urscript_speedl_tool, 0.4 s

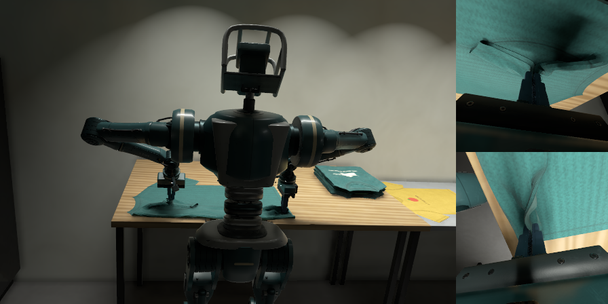R 283 662 1476, 0 100 -1, -12 0 99, 4. L -197 644 1495, -4 91 41, -100 0 -10, 3. Base. Camera 695, 2 28 96, 100 -7 0

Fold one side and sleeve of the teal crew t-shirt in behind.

speedl(in_tool([-0.003, -0.004, -0.009, 0.14, 0.00, 0.00]), a=5) # right
rq_move(252) # right
speedl(in_tool([-0.017, 0.002, -0.035, 0.00, 0.37, -0.01]), a=5) # left
rq_move(254) # left
set_base([0.000, 0.000, 0.000])
